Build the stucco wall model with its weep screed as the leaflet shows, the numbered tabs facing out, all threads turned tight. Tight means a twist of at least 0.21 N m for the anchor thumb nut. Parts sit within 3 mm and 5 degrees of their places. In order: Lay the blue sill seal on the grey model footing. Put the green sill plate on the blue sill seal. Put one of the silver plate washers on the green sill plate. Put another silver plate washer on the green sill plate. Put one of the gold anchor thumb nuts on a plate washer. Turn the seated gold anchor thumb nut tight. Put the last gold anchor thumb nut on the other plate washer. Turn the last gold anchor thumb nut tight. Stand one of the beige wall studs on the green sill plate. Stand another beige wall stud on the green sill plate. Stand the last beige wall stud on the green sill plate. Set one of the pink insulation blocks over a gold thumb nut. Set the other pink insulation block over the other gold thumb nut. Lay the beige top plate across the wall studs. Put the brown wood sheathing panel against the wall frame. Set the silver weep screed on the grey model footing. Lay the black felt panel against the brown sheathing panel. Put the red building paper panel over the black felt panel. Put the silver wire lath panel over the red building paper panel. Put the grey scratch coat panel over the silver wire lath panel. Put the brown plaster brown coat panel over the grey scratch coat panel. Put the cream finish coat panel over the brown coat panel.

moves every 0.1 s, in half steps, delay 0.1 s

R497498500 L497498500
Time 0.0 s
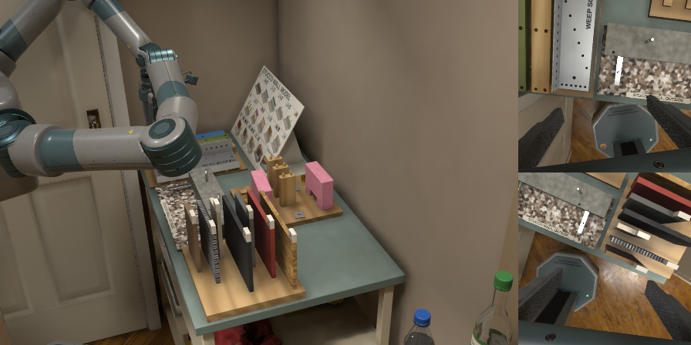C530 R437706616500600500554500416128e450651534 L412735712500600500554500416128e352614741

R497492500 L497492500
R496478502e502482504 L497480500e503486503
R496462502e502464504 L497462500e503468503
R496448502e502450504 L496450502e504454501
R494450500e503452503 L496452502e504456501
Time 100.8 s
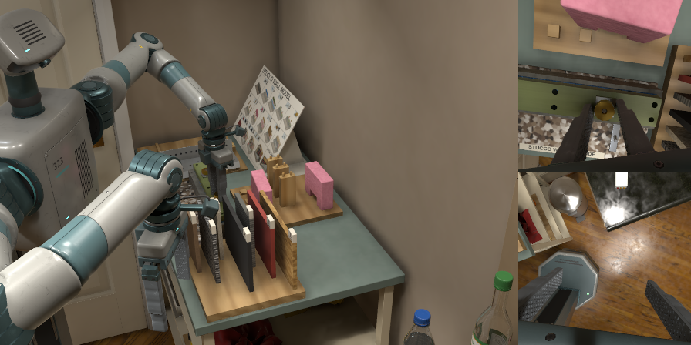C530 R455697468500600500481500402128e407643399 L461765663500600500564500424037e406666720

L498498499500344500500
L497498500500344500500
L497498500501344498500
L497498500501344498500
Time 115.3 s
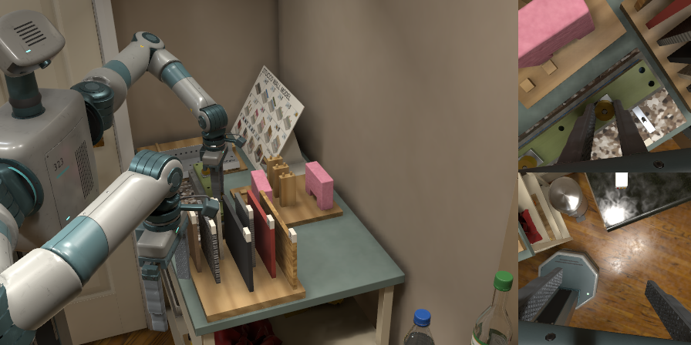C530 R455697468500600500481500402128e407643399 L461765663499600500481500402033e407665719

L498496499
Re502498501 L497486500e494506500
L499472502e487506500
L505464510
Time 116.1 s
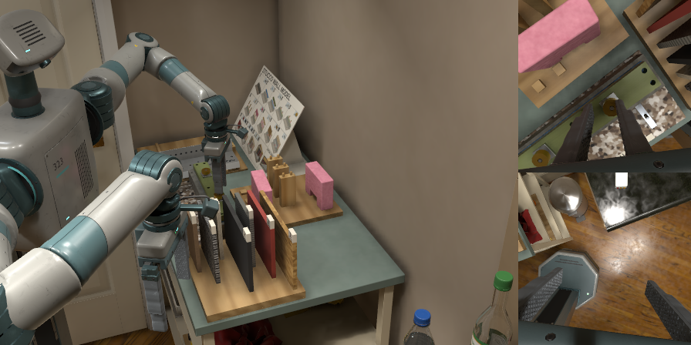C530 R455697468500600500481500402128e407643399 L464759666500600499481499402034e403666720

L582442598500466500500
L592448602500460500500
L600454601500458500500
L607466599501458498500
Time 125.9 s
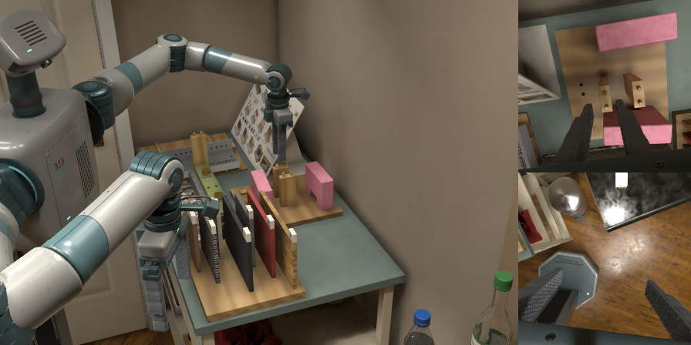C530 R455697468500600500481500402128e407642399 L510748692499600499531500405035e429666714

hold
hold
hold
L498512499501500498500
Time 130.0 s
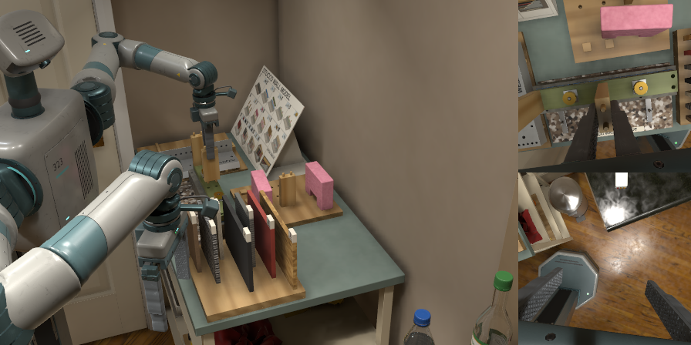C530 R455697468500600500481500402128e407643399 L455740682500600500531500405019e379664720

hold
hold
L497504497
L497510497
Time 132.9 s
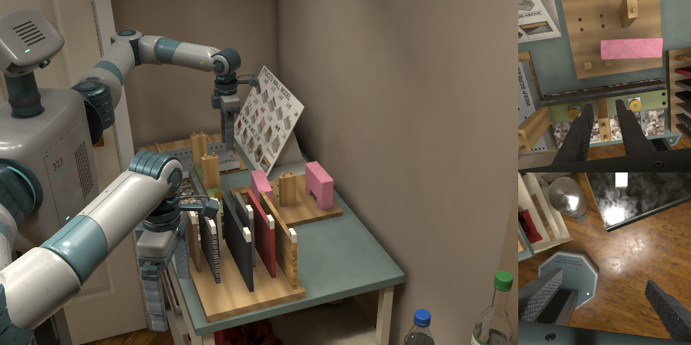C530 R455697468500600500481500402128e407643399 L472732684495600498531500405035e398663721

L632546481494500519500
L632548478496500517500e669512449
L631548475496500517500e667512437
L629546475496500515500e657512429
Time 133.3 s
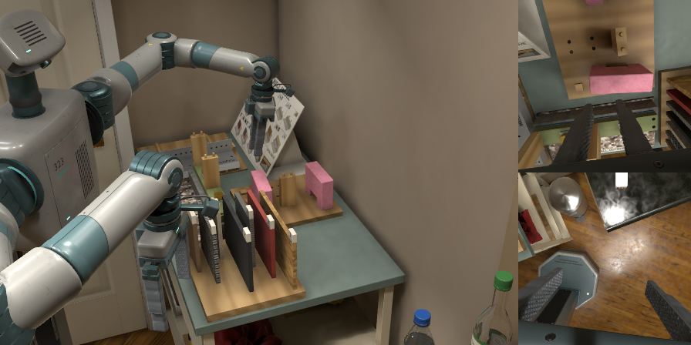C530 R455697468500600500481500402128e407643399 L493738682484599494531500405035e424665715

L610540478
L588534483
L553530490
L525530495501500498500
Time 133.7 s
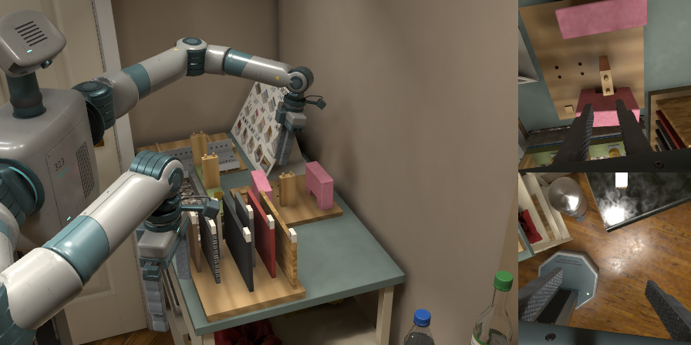C530 R455697468500600500481500402128e407643399 L512745678477597492531499405035e445666705

hold
L500512500
hold
hold
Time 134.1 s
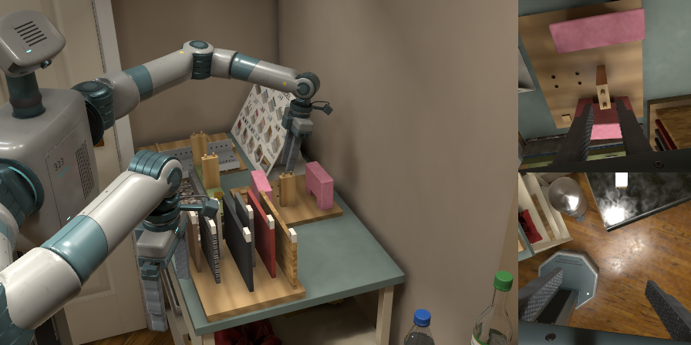C530 R455697468500600500481500402128e407643399 L515749678477597492531500405035e449668703

hold
hold
L498512499
L498530499
L498552499
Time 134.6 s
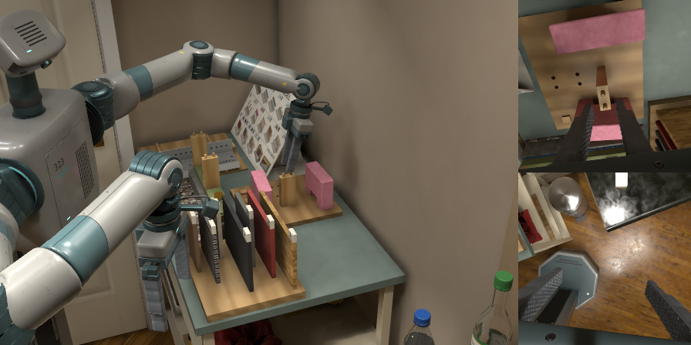C530 R455697468500600500481500402128e407643399 L515750678477597492531500405035e449668703

L498564499
L498564499
L497556500
L497538500
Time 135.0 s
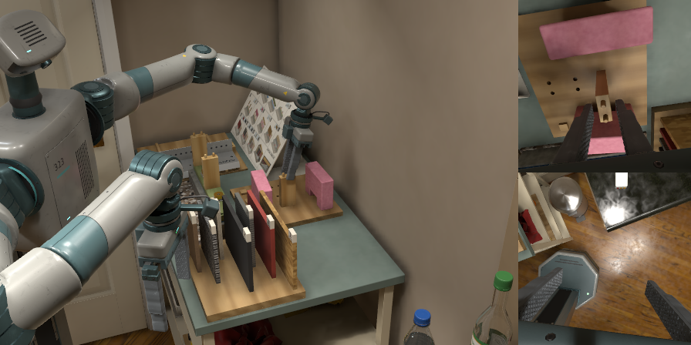C530 R455697468500600500481500402128e407643399 L515759678477597492531500405035e450671702

hold
hold
hold
hold
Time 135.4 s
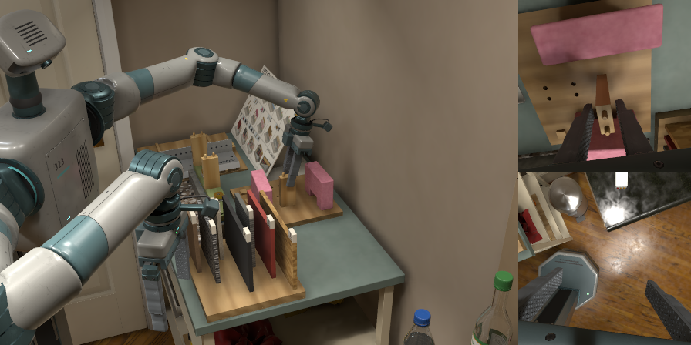C530 R455697468500600500481500402128e407643399 L515764678477597492531500405035e451673701

L497498497500500500465
hold
hold
hold
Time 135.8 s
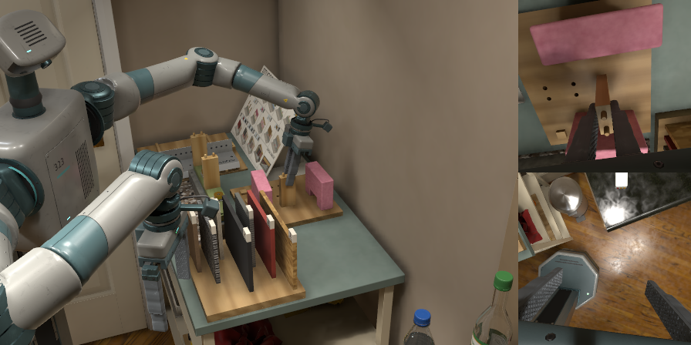C530 R455697468500600500481500402128e407643399 L515764678477597492531500405019e451673701

L498488499
L498472499
L498440499
L497404497
L491374495
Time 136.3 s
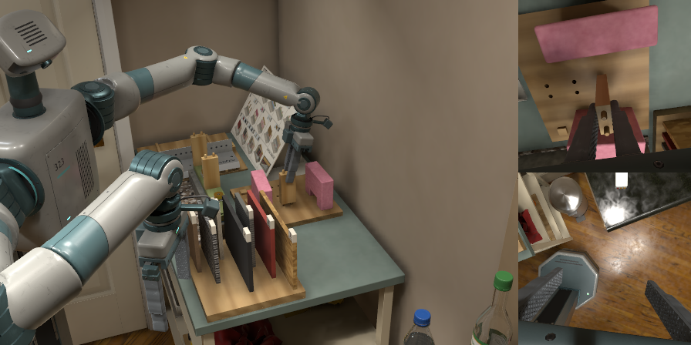C530 R455697468500600500481500402128e407643399 L515759678477597492531500405019e450672702

L487354491e487454512
L474350481
L459354468
L435376453
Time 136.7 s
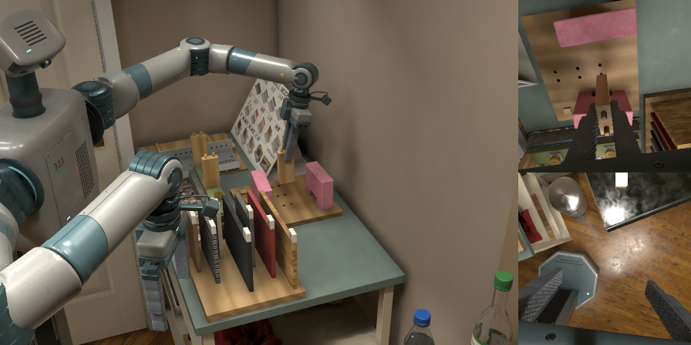C530 R455697468500600500481500402128e407643399 L513738676478597492531500405019e447665704

L413404436
L389442427
L373476421
L367504419
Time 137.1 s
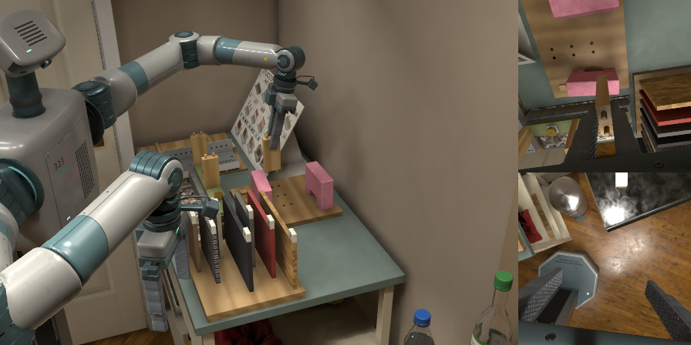C530 R455697468500600500481500402128e407643399 L501724667478597493531500405019e440662708

L368524414
L372542412
L379558410
L391564418
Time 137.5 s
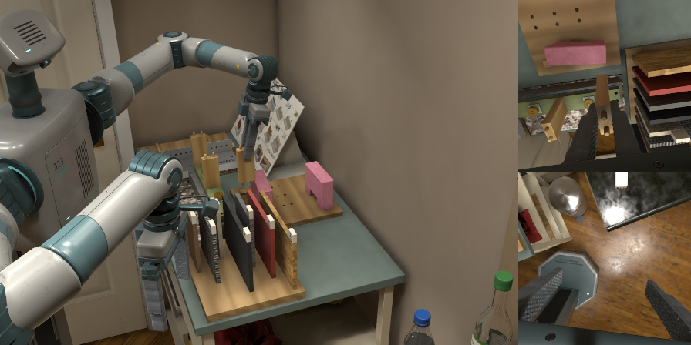C530 R455697468500600500481500402128e407643399 L482728655478597493531500405019e431663713

L411562429499500502500
L435556450
L461548469
L480536486
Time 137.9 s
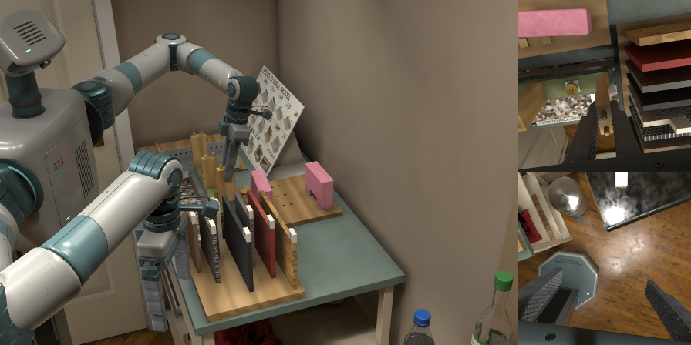C530 R455697468500600500481500402128e407643399 L469737645478597493531501405019e428665714

L491522495
hold
hold
hold
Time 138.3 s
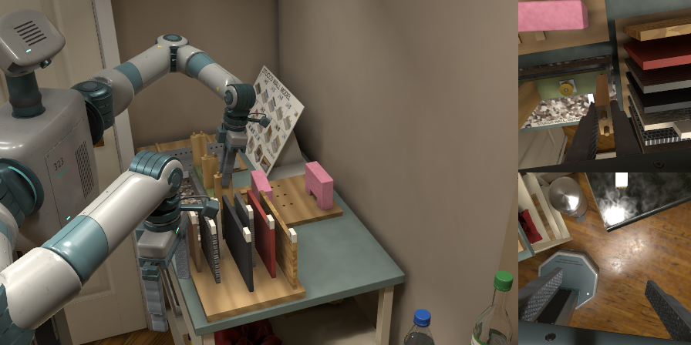C530 R455697468500600500481500402128e407643399 L467741644477597493531500405019e429665714

hold
L498504499
L498510499
L498516499
L498522499
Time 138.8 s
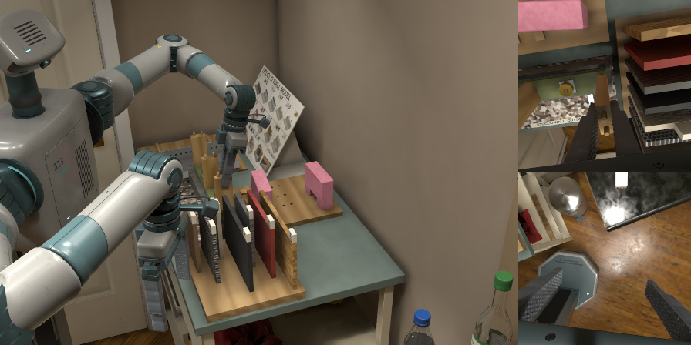C530 R455697468500600500481500402128e407643399 L467742644477597493531500405019e429666714

L498524499
L498524499
L497518500
hold
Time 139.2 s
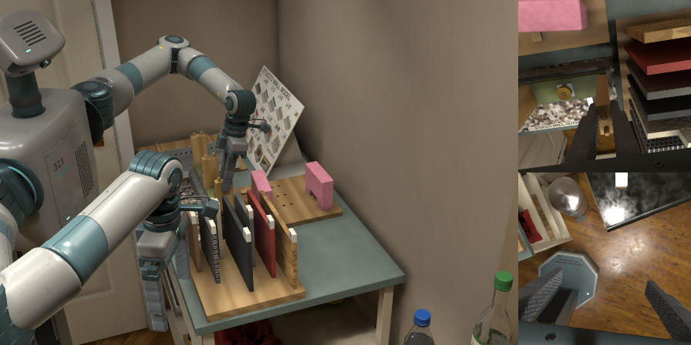C530 R455697468500600500481500402128e407643399 L467746644477597493531500405019e429666713

hold
hold
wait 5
L497500500500500500513
hold
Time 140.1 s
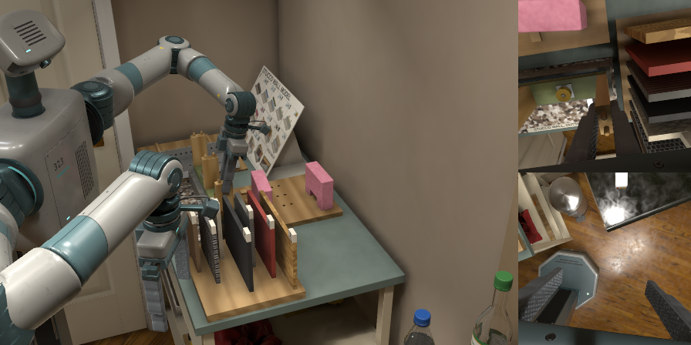C530 R455697468500600500481500402128e407643399 L467747644477597493531500405019e429667713

hold
hold
L497490500
L497472500
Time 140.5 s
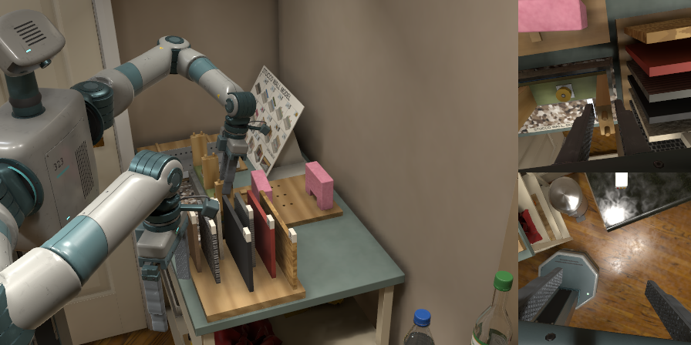C530 R455697468500600500481500402128e407643399 L467747644477597493531500405032e429667713

L498450499
L497428497
L506424502501498498500
L518434510503492500500
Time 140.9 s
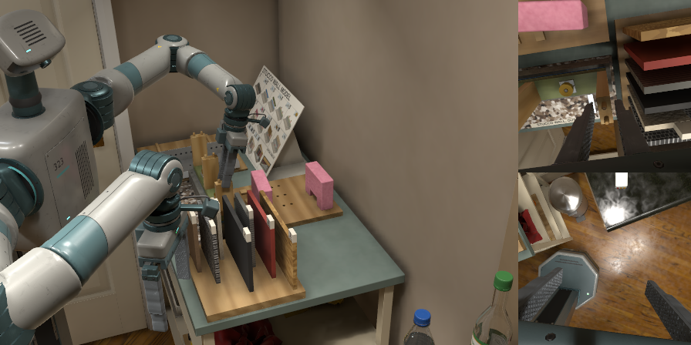C530 R455697468500600500481500402128e407643399 L467740644477597493531500405032e428666714

Re502498501 L531448519506482500526e508484496
L542462525508470499500
L545470530511460496500
L545476533512452495500
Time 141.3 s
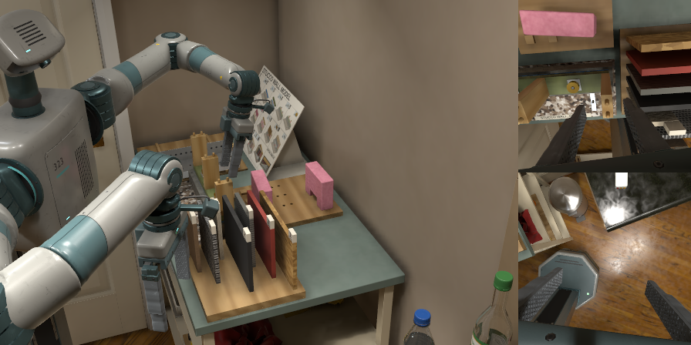C530 R455697468500600500481500402128e407642399 L472732646478597493540503408058e429664714

L543482536514448493500
L540488539514446493500
L537496542512448495500
L535502543511448493500
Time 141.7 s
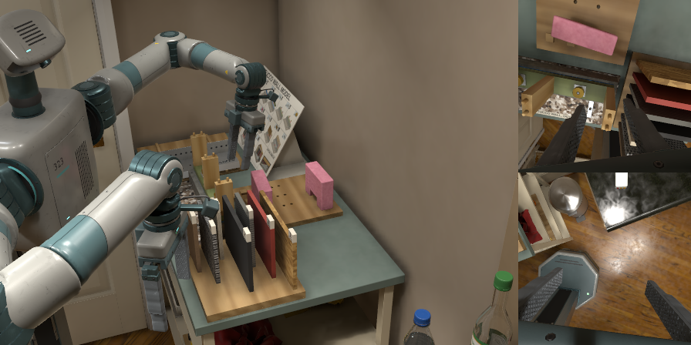C530 R455697468500600500481500402128e407642399 L479729652483598495563507423058e428663714

L532508546511448493500
L529514546509446492500
L528518545509446492500
L526522543509446492500
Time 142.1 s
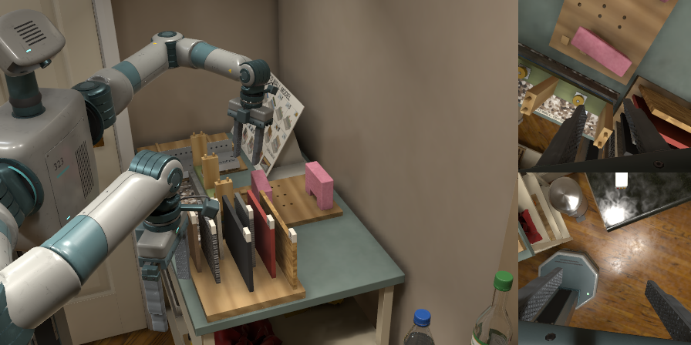C530 R455697468500600500481500402128e407642399 L484731659487599496582508444058e426663714

L525526542509448492500
L524530539509448492500
L523534538508448491500
L523534535508446491500
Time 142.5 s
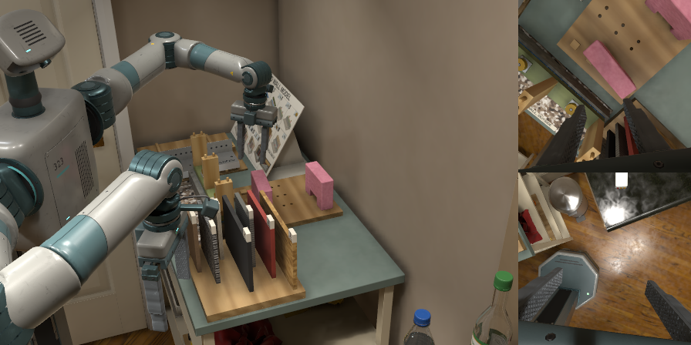C530 R455697468500600500481500402128e407642399 L489735665492600497595507470058e424664715

L521536534505446491500
L518540531505446491500
L518548528504448493500
L515560523504450493500
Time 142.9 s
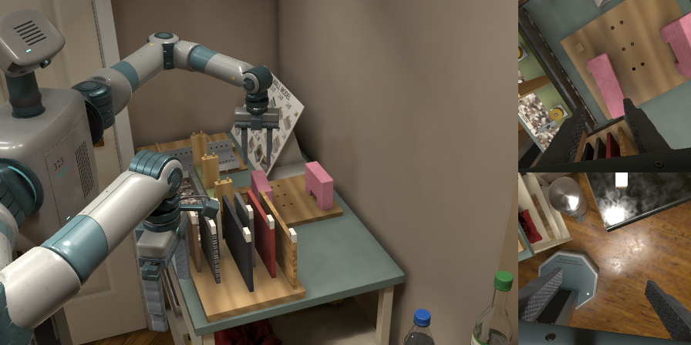C530 R455697468500600500481500402128e407642399 L492741671497600499600503498058e422664716

L511564518502458494500
L507564511
L502550504
L499530502501494498500
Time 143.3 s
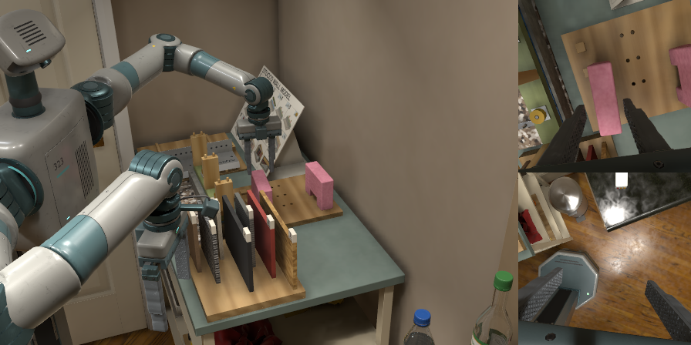C530 R455697468500600500481500402128e407642399 L494751674499600500598501519058e422665716

hold
hold
hold
hold
L498508499
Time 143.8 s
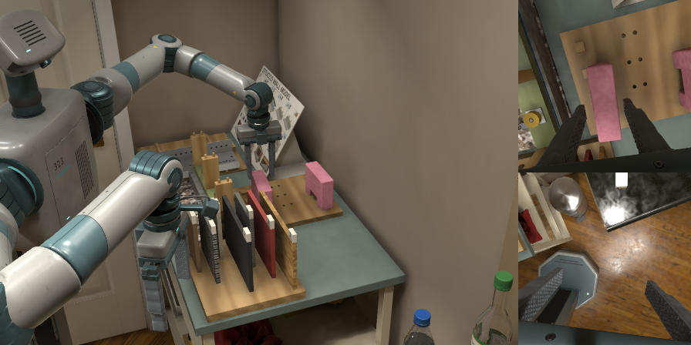C530 R455697468500600500481500402128e407642399 L494754674500600500598500521058e423666716

L500520497
L498538496501502498500
L500548497
L497548497
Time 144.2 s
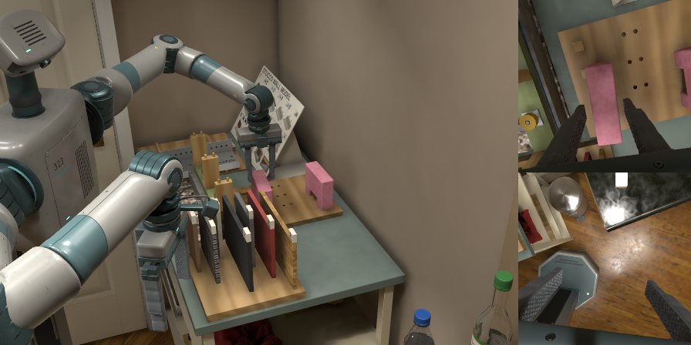C530 R455697468500600500481500402128e407642399 L494758673500600500598500520058e424667715

L498540499
L497526500
hold
hold
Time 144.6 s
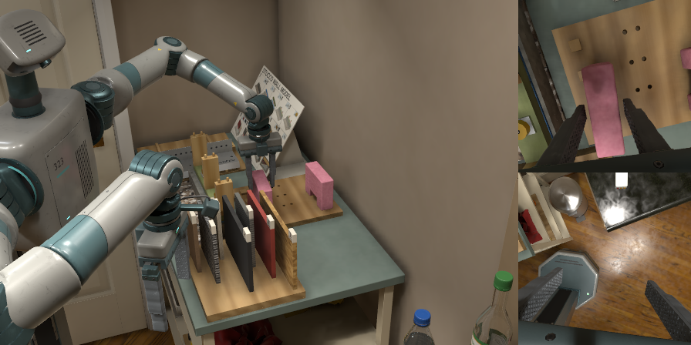C530 R455697468500600500481500402128e407642399 L495764673500600501598500520058e426668715

hold
hold
L498498499500500500479
hold
hold
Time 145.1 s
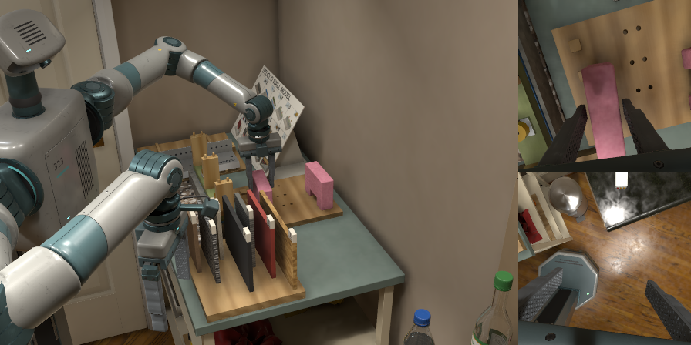C530 R455697468500600500481500402128e407642399 L494765673500600501598500520041e426668715

hold
L498488499500500500494
L498474499
L496444499
L494412500
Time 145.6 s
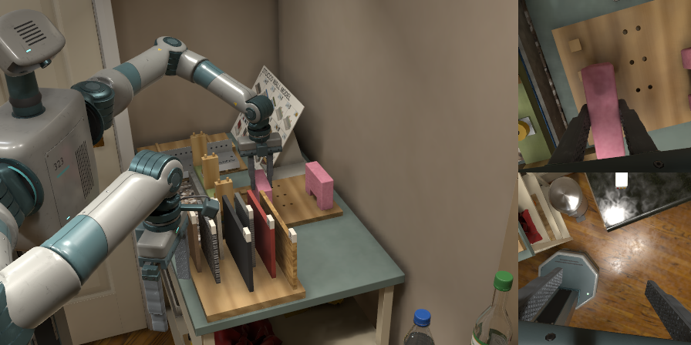C530 R455697468500600500481500402128e407642399 L495764673500600500598500520041e425668715

L489382504500498500500
L484364507500496500500
L473356514500494500500
L461356522500494500500
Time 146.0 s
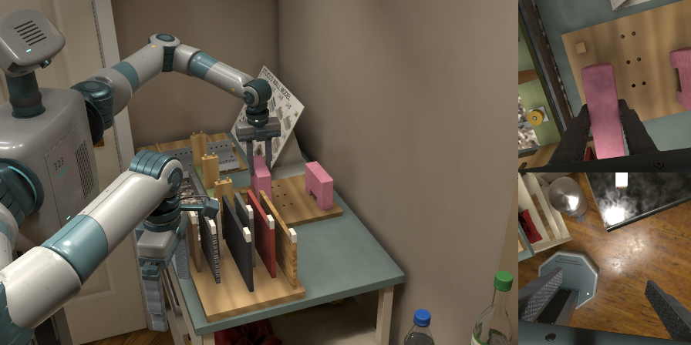C530 R455697468500600500481500402128e407642399 L494749674500600500598500521041e421665716

L444364531500494500500e436490517
Re503504500 L427376543500494500500e423500516
L412388551499492502500
L400400559499492502500
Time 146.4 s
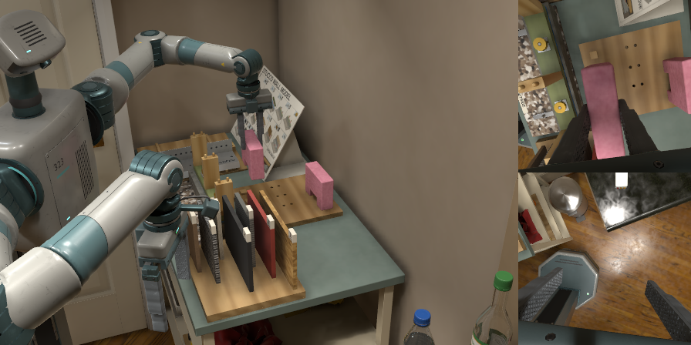C530 R455697468500600500481500402128e407643399 L487728678501600500597499524041e411663719

L387416564499492502500
L382436571502492501500
L377462571e370504502
L374488571502494501500e356486496
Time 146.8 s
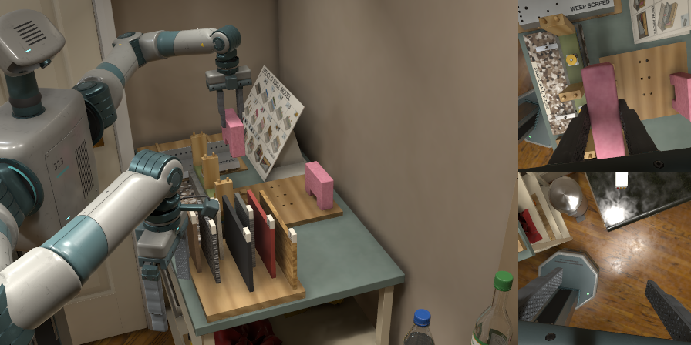C530 R455697468500600500481500402128e407643399 L472714688501600500596499528041e394665721

L382506562e362480490
L401514552e381474483
L429518534e415476486
L459524520e448476490
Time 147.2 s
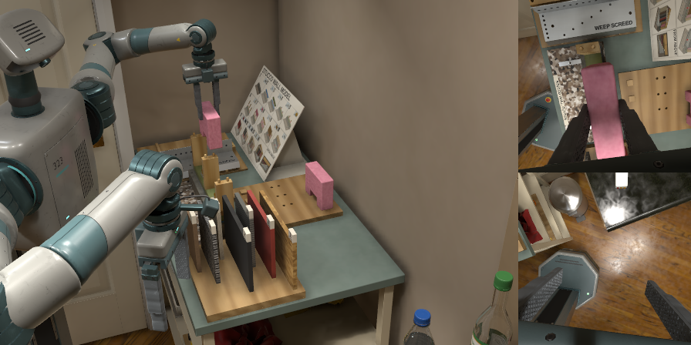C530 R455697468500600500481500402128e407643399 L454713698501600500595499530041e373663720

L481522507e474476494
hold
L496508499
hold
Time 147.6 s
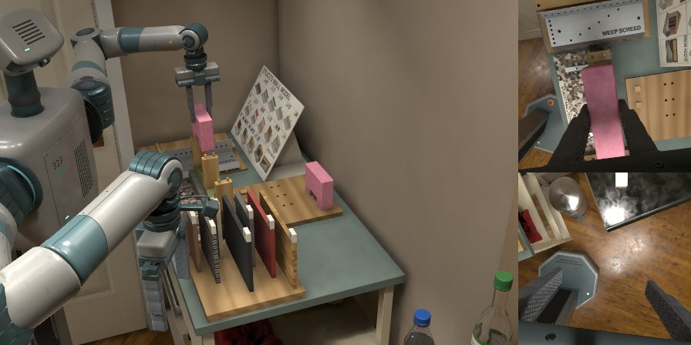C530 R455697468500600500481500402128e407643399 L449717701500600500595500530041e366660718

hold
hold
hold
L497504500
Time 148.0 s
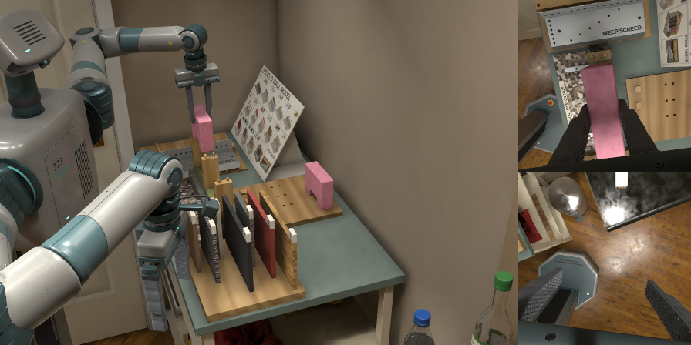C530 R455697468500600500481500402128e407643399 L449718701500600500595499530041e366659718

L497510500499498502500
L497524500
L497540500
L498572499
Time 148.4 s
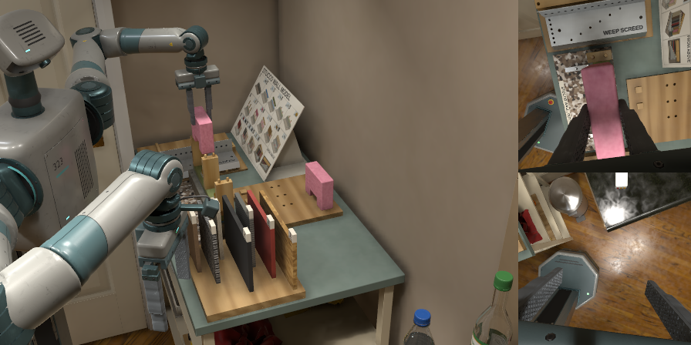C530 R455697468500600500481500402128e407643399 L449720701500600500595500531041e366659718

L498604499e502510501
L498628499e506514502
L496634499e510514503
L496606499e513510503
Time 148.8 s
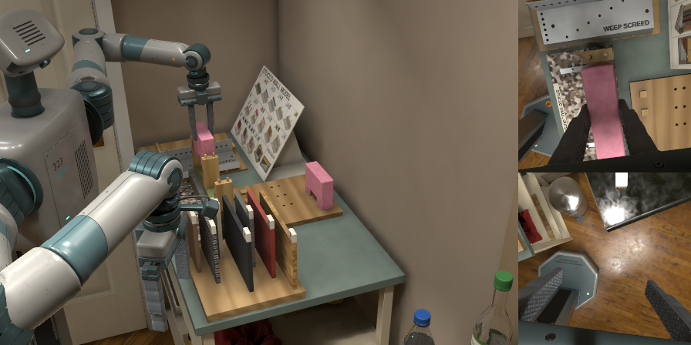C530 R455697468500600500481500402128e407643399 L449736701499600500595501531041e366660718

L496570499
L497534497
hold
hold
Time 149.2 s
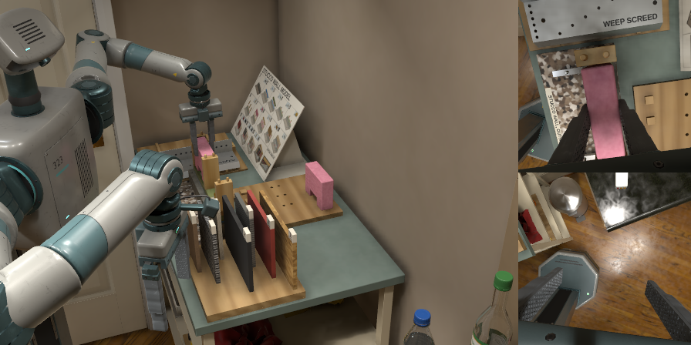C530 R455697468500600500481500402128e407642399 L449747701500600500595501531041e368661719

L498498499
hold
hold
L498498499500500500513
hold
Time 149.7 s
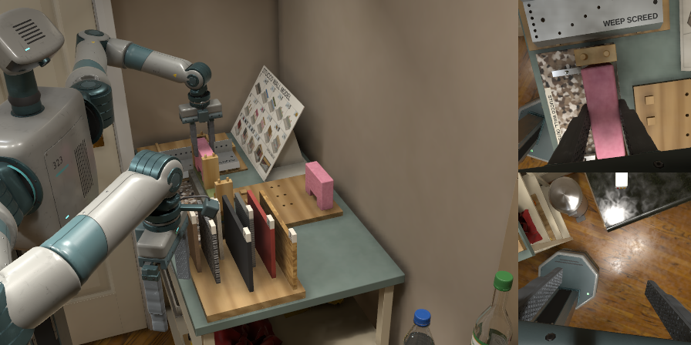C530 R455697468500600500481500402128e407642399 L449748701500600500595500531046e368661719

hold
hold
L497490500
L497474500
L498458499
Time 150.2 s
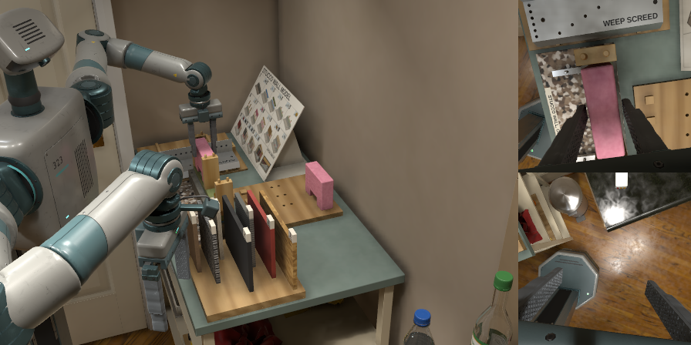C530 R455697468500600500481500402128e407642399 L449747701500600500595501531054e368661719

L498446499
L514446496
L539454497e538506508
L575464493498500499504
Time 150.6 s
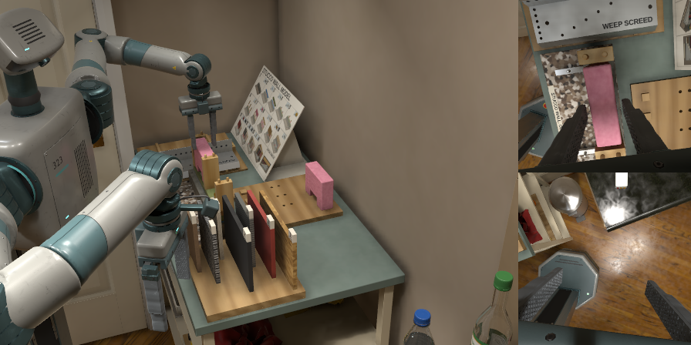C530 R455697468500600500481500402128e407642399 L450740701500600500595500531054e367660718

L608470490496500499500
L632476484493500496500
L644484478491500498500e640512509
L648494474490500497500
